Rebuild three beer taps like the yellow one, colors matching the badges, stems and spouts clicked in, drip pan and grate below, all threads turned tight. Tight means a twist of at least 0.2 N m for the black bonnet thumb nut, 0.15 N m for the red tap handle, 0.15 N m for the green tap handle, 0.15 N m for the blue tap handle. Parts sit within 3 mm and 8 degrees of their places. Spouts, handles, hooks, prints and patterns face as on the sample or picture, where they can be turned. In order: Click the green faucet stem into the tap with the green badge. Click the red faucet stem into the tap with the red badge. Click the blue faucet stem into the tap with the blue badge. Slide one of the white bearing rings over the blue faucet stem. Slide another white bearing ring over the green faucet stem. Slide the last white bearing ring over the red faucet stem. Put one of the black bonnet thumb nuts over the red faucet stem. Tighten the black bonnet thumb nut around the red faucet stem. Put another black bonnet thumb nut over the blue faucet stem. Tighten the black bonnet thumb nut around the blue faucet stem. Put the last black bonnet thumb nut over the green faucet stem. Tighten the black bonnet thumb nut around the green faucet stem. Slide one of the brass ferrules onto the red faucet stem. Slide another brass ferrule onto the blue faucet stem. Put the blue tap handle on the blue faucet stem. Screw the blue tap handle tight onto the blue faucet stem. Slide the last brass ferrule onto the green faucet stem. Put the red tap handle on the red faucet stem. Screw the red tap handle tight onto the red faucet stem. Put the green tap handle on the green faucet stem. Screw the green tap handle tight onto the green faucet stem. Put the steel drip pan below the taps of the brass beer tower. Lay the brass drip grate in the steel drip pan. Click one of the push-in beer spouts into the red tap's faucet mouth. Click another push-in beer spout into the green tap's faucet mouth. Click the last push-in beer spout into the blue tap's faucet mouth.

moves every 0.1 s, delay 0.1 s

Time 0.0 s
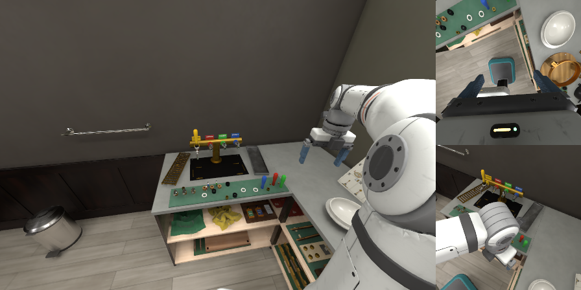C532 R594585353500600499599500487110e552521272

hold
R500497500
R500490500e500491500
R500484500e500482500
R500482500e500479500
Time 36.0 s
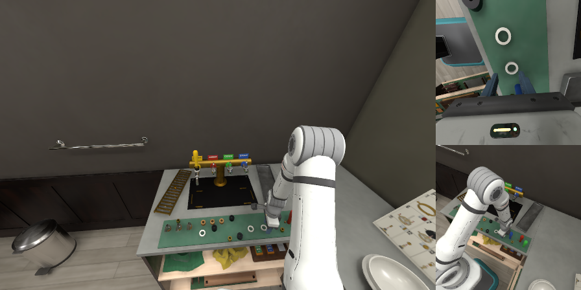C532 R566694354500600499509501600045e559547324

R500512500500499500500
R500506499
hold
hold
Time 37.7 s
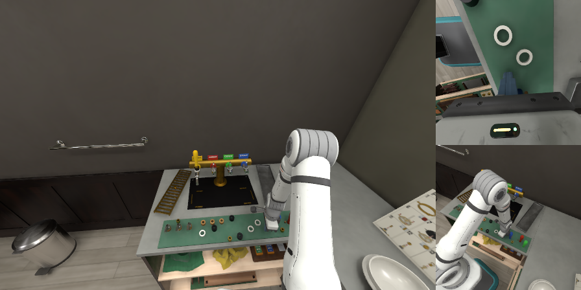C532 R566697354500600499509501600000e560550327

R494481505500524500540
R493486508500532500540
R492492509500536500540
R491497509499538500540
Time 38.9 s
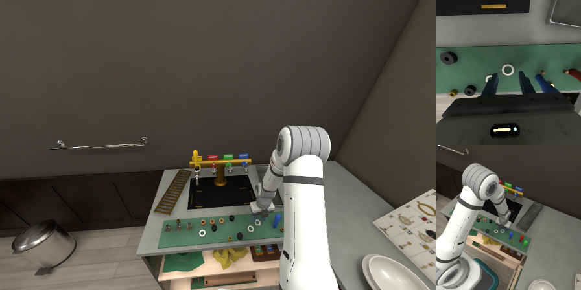C532 R558690363500600499599500511044e552547325

R499500500500502500500
hold
hold
R501504500
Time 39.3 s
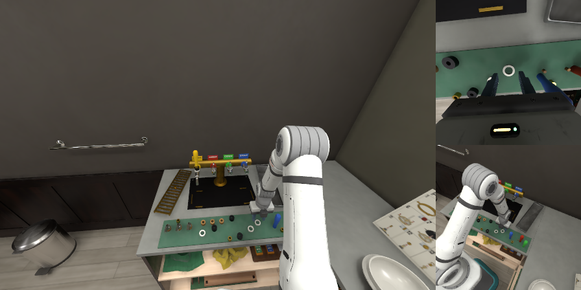C532 R557690363500600499600500509044e552547325

R501509500
R500515500
R500518500
R500516500
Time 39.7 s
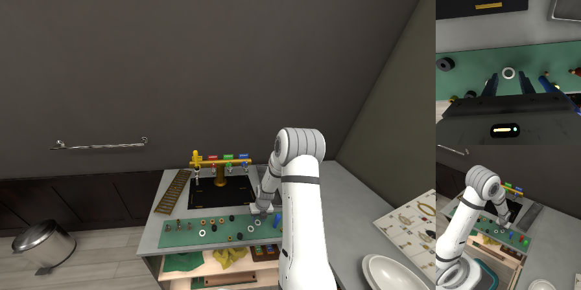C532 R557695363500600499600500509044e552550328

R500512500
R500506500
hold
hold
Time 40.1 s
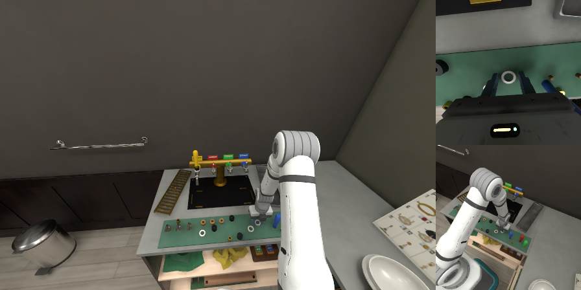C532 R557699363500600499600500509044e553553331

R500500500500500500460
R500500500500500500460
R500500500500500500460
R500500500500500500463
hold
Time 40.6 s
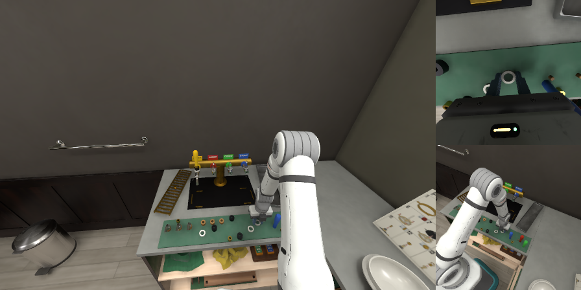C532 R557699363500600499600500509030e553553331

hold
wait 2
R501494500
R500485500
R500472502
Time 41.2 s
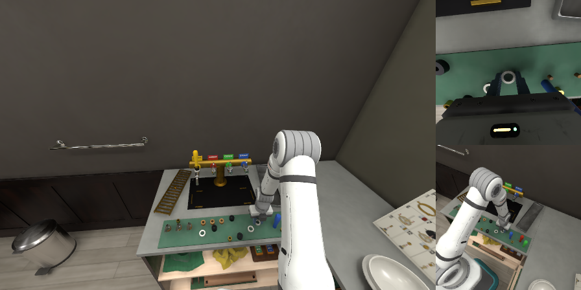C532 R558697363500600499600500509030e553553330

R499460505
R498451511
R497448519
R495450528
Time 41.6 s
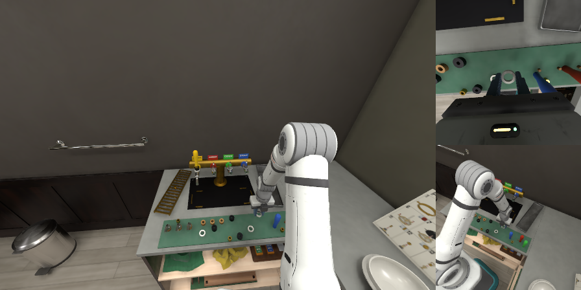C532 R557679367500600499600500509030e551543321

R494454534
R493459540
R492463544
R492465546
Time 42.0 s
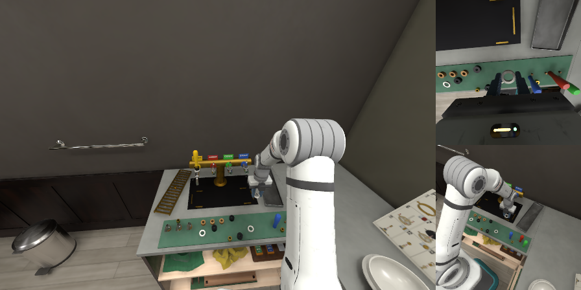C532 R554658385500600499600500509030e548539316

R492465547
R491465546
R492466546
R492466546
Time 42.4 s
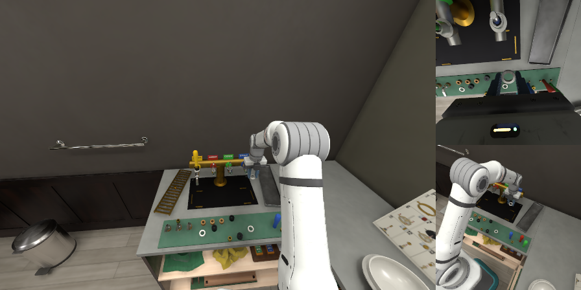C532 R551645402500600499600500509030e547542320

R492467546
R492473543
R493482537
R496497524
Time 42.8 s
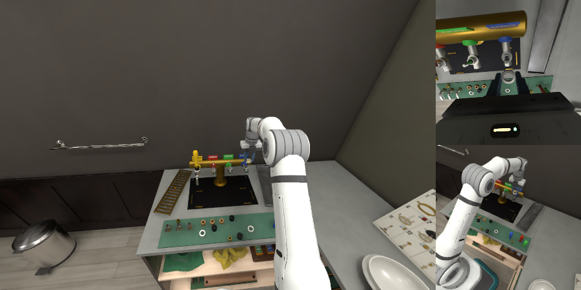C532 R547632421500600499600500509030e545552330

R499508510
R500508502
hold
hold
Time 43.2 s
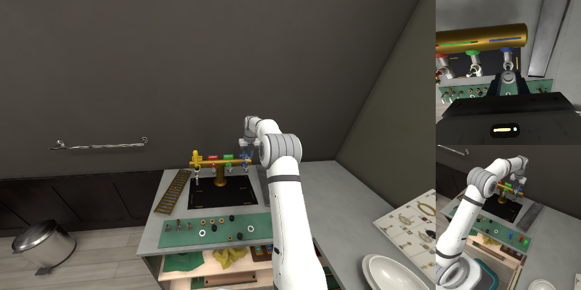C532 R547634425500600499600500509030e545557335

hold
R500505499
R500511499
R500520500
R500524500
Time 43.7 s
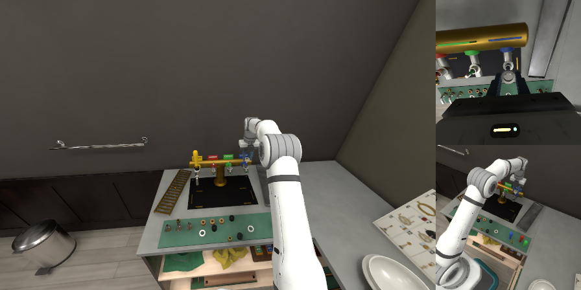C532 R547636425500600499600500509030e545558335

R500522500
R500518499
R500515500
R500513500
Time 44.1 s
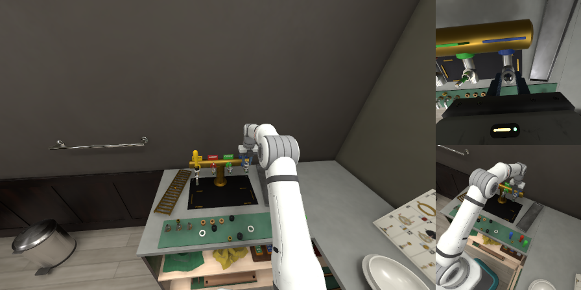C532 R547646425500600499600500509030e545560337

R500511499
R500508499
R500504500
hold
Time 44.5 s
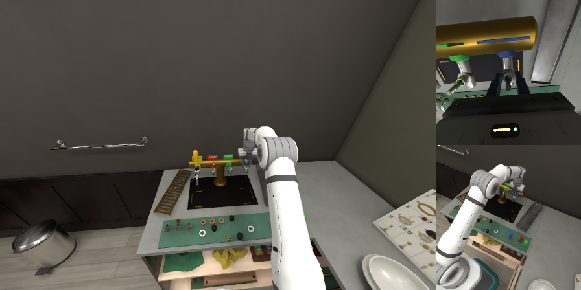C532 R547650425500600499600500509030e545561338

R500501500
hold
R500501500500500500512
hold
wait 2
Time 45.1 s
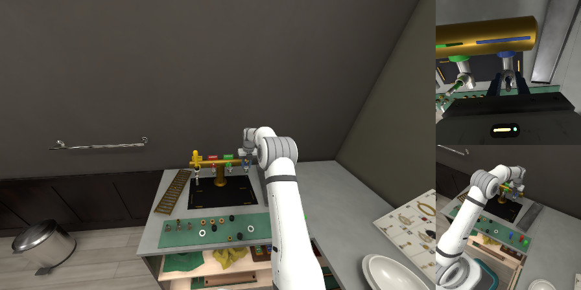C532 R547651425500600499600500509039e545562338

hold
hold
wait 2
R500493500
R500484499
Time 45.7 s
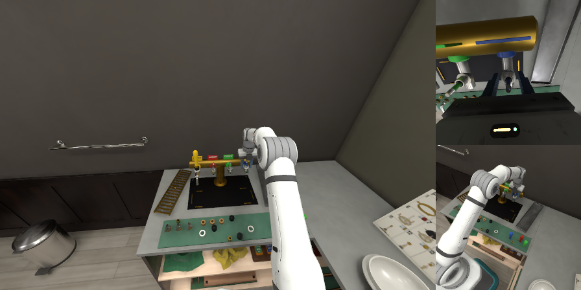C532 R547651425500600499600500509042e545561338

R500470499
R500463495500500500503
R500481480
R500505463
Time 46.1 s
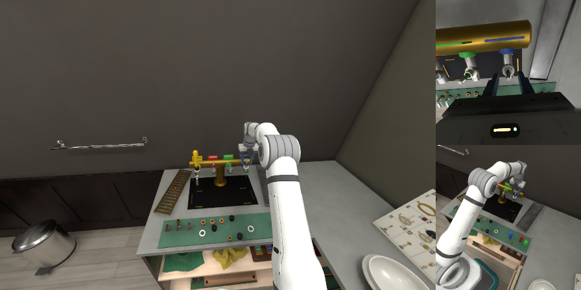C532 R547640424500600499600500509045e545558335

R500524454
R500533453
R500537454
R500537454
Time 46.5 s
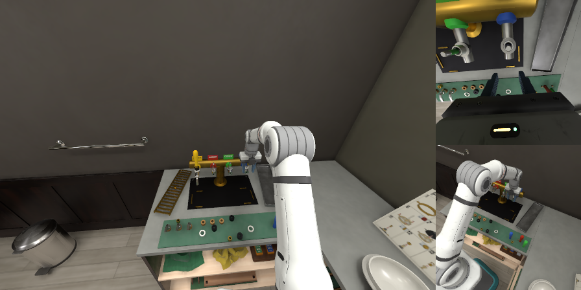C532 R547650405500600499600500509045e545545323

R500537453
R500537453
R500537454
R500536454
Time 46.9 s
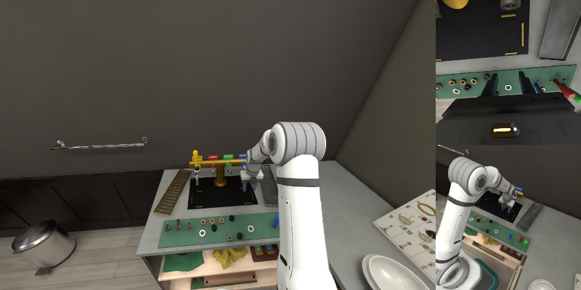C532 R547664387500600499600500509045e545542320

R500537453
R499536454
R499533458
R500529463
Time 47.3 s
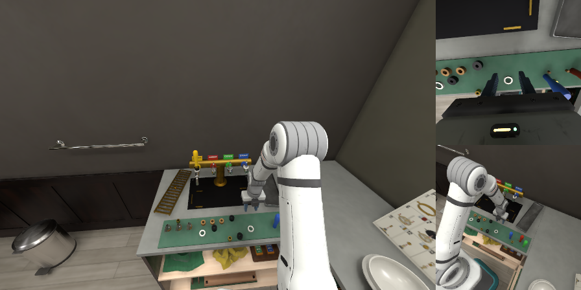C532 R546681365500600499600500509045e545542320

R500521473
R500513484
R500506492
hold
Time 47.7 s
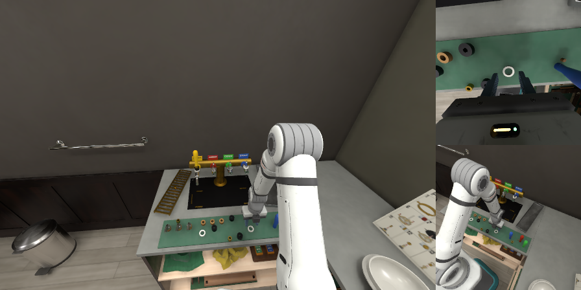C532 R546689356500600499600500509045e545544322

hold
hold
R500504501
R500509501
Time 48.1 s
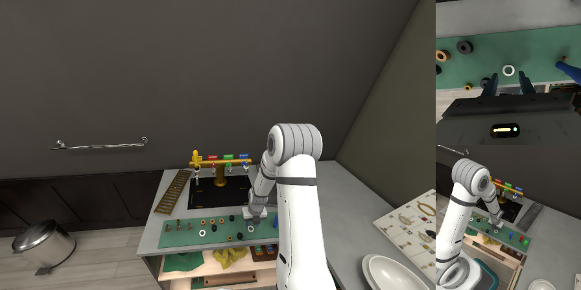C532 R546690355500600499600500509045e545545323

R500515500
R500518500
R500516500
R500512500
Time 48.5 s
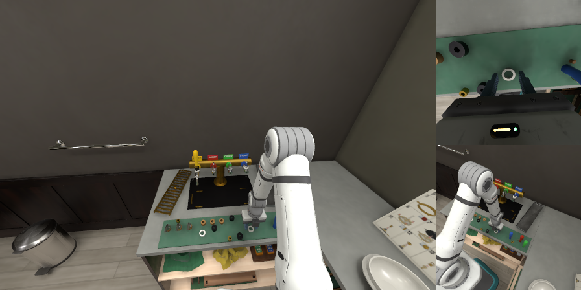C532 R546696355500600499600500509045e545548327

R500506499
hold
hold
R500500500500500500460
R500500500500500500460
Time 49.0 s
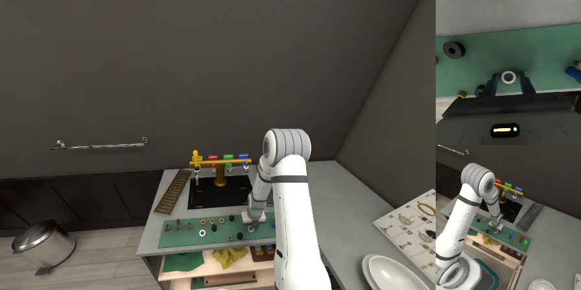C532 R546699355500600499600500509045e545551329

R501500500500500500460
R500500500500500500466
R500500500
hold
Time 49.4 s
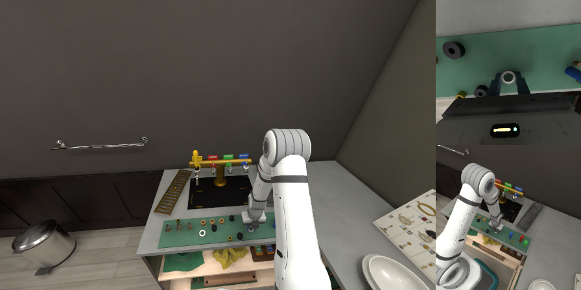C532 R546699355500600499600500509030e545551329

hold
hold
R500493500
R500484501
R497472507
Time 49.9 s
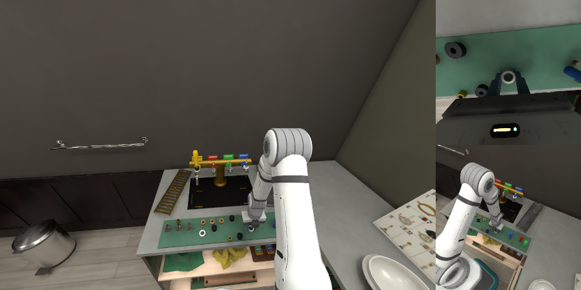C532 R546696355500600499600500509030e545549327

R494463516
R490459529
R486459538
R484460543
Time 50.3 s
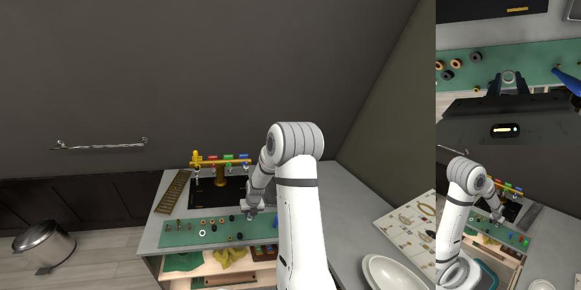C532 R543681364500600499600500509030e543542320

R483461544
R484461544
R484461543
R484461543
